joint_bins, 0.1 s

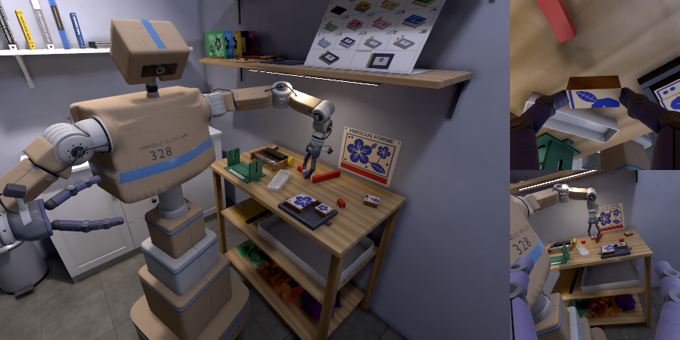R joints -10 57 53 115 -84 59 156, 263 -320 335, 20 98 -7, 95 -22 -25, 126, tips 0 -74 146, 0 74 147. L joints 104 48 -127 57 -80 32 -134, 386 494 82, -16 -15 -98, 65 -76 1, 48, tips 0 32 145, 0 -33 146. Torso joints 505. Base. Camera 787 -484 634, -52 72 -46, 81 58 -1

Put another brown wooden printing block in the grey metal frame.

128 128 128 128 128 128 128 255 128 128 128 128 128 128 127 124 124 124 128 132 124 67 128 128 128 128 128 128 128 128 128 128
